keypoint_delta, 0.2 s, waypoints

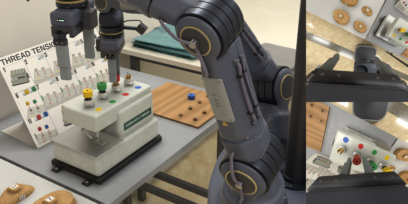R -129 565 1359, -1 100 0, -14 0 -99, 34. L -166 378 981, 0 100 0, 28 0 96, 110. Base. Camera 808, -1 43 90, 100 3 0

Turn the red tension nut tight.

R501501501487499500516499500 L500500500500500501500500501 B500501500
